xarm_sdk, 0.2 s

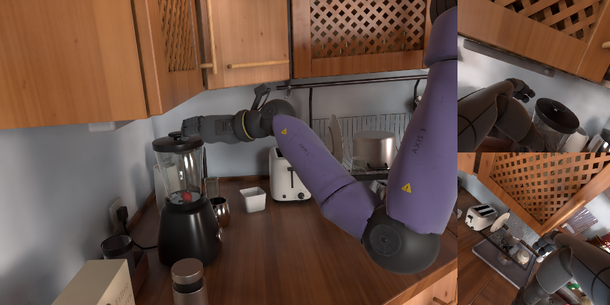R 414 13 571, 0 0 -100, 100 0 0, 83, tips 17 -11 104, 26 92 107, 7 92 107. L 323 657 363, 82 37 -44, 32 -93 -18, 83, tips 17 12 104, 26 -92 107, 7 -92 107. Camera -419 544 512, 96 9 -26, 7 -99 -8
right.set_servo_cartesian([413.8, 12.8, 571.2, -179.9, 0.1, 90.0])
right.set_gripper_position(850)
right.move_thumb(16.7, -10.8, 104.2)
right.move_index(26.3, 91.7, 106.6)
right.move_middle(7.2, 91.7, 106.6)
left.set_servo_cartesian([323.1, 657.5, 363.3, -157.9, -61.7, -0.5])
left.set_gripper_position(850)
left.move_thumb(16.8, 11.6, 104.0)
left.move_index(26.3, -92.0, 106.5)
left.move_middle(7.2, -92.0, 106.5)

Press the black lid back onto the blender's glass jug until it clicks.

finish()
